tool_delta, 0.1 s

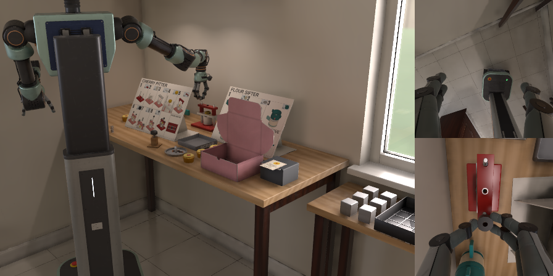R -43 623 2552, 0 100 -2, -67 -2 -74, 19, tips 0 -18 145, 12 19 146, -12 17 146. L -901 637 2329, 0 100 0, 95 0 31, 126, tips 0 75 145, 12 -74 147, -12 -74 147. Base. Camera 796, 0 32 95, 100 1 0

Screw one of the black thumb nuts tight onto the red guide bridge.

R503501506499501500484t500508497i500490497m500495499 L500500500 B500500500
